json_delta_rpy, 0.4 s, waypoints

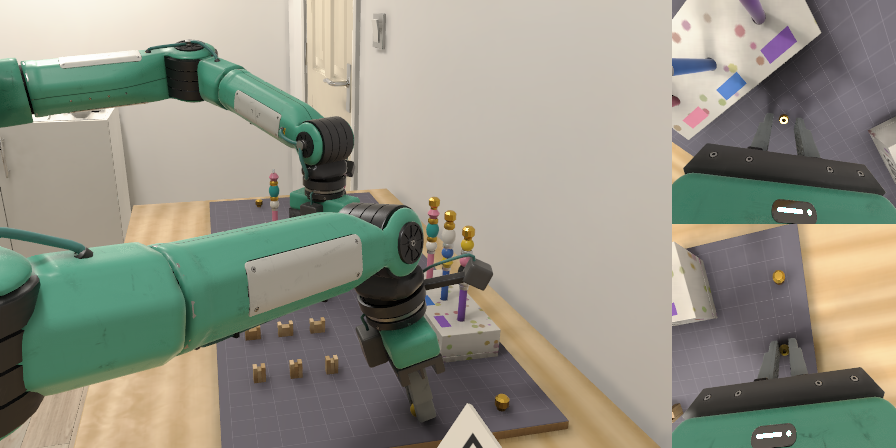R 703 -339 29, 27 0 -96, 1 -100 0, 15. L 663 40 34, -1 0 -100, 69 -72 0, 32. Base. Camera 497 -869 450, 19 92 -35, 98 -20 0

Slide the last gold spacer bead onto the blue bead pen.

{"right": {"position": {"x": 0.1, "y": -0.1, "z": -0.7}, "grip": 0.10}, "left": {"position": {"x": 0.0, "y": 0.0, "z": -8.2}, "rotation": {"roll": 0.0, "pitch": -0.1, "yaw": 0.0}}}
